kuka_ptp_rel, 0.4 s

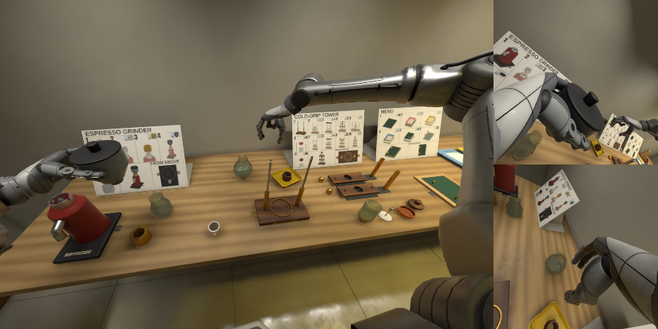R joints 100 72 -97 104 104 -40 4, 693 -242 265, 0 -1 -100, 71 70 0, 59, tips 13 13 134, 26 89 136, 7 89 136, -11 44 71. L joints 7 88 -20 127 32 5 133, 563 280 338, 15 -98 -15, -99 -15 0, 98, tips 9 6 133, 25 -109 135, 7 -107 135, -11 -107 132. Torso joints 659. Base. Head -13 39. Camera 138 -18 609, 76 -17 -63, -22 -98 0

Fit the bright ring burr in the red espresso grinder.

R: PTP_REL {A1 6.06, A2 -5.95, A3 -3.95, A4 10.93, A5 -22.72, A6 -1.32, A7 39.08}
R: GRIP(59.3)
L: PTP_REL {A1 0.01, A2 0.11, A3 0.10, A4 0.06, A5 0.06, A6 -0.03, A7 0.08}
L: GRIP(82.8)
SET_torso({t1 -1.0})
